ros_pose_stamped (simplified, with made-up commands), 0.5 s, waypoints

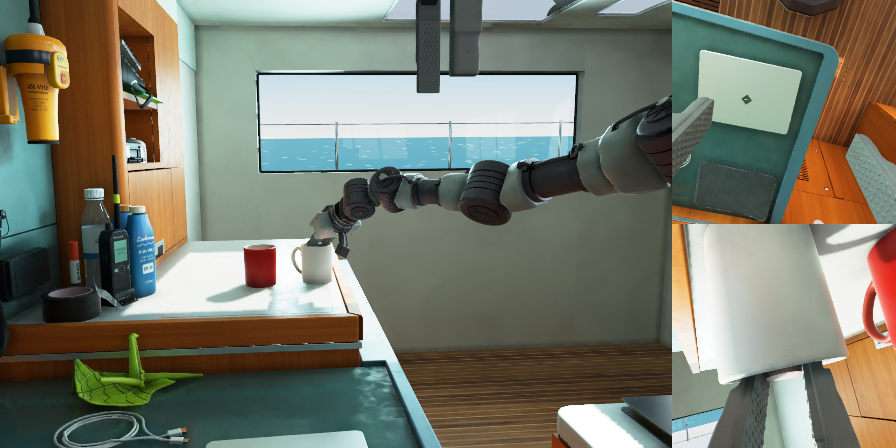R 534 -879 1024, 41 -71 -58, 86 51 0, 24. L 443 -52 1324, 0 0 -100, 0 100 0, 104. Camera 580 430 1248, -8 -99 -13, -100 8 -1
right_pose: {position: {x: 0.5340, y: -0.8789, z: 1.0244}, orientation: {x: 0.441, y: 0.770, z: -0.230, w: 0.400}}
right_gripper: {position: 0.0243}
left_pose: {position: {x: 0.4429, y: -0.0521, z: 1.3236}, orientation: {x: 0.000, y: -1.000, z: -0.001, w: 0.001}}
left_gripper: {position: 0.1040}

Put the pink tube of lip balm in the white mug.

right_pose: {position: {x: 0.5309, y: -0.8749, z: 1.0378}, orientation: {x: 0.438, y: 0.771, z: -0.228, w: 0.402}}
right_gripper: {position: 0.0393}
left_pose: {position: {x: 0.4428, y: -0.0520, z: 1.3236}, orientation: {x: 0.000, y: -1.000, z: 0.000, w: 0.001}}
